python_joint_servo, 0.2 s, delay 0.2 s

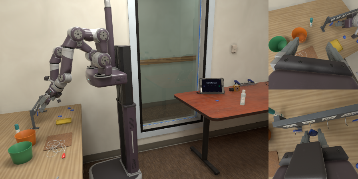R joints -8 45 55 71 21 -25 -6, 520 -154 157, 55 -7 -84, -11 -99 1, 31. L joints 13 -3 75 93 118 38 14, 441 156 319, 58 -41 -70, -61 -79 -4, 94. Torso joints 872. Base. Camera 322 1496 710, -33 -90 -27, -93 36 -5
right.servo_j([-0.148, 0.787, 0.956, 1.239, 0.361, -0.432, -0.113])
right.gripper.move(0.031)
left.servo_j([0.233, -0.045, 1.311, 1.624, 2.058, 0.655, 0.251])
left.gripper.move(0.094)
torso.move(0.872)
base.move(0.000, 0.000, 0.000)

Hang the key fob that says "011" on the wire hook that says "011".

right.servo_j([-0.186, 0.883, 1.068, 1.144, 0.328, -0.825, -0.038])
right.gripper.move(0.027)
left.servo_j([0.233, -0.044, 1.310, 1.623, 2.058, 0.655, 0.251])
